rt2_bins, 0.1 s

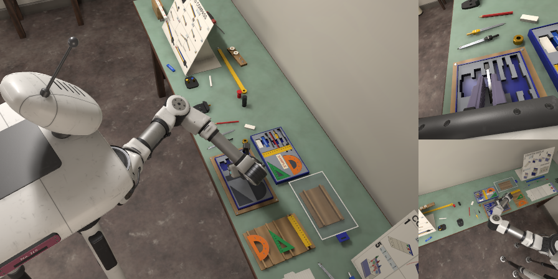R 734 10 810, 21 72 -66, 96 -29 0, 13. Base. Camera 69 -724 2186, 37 51 -78, 80 -60 -1

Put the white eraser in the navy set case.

0 128 128 133 128 128 128 225 128 128 128
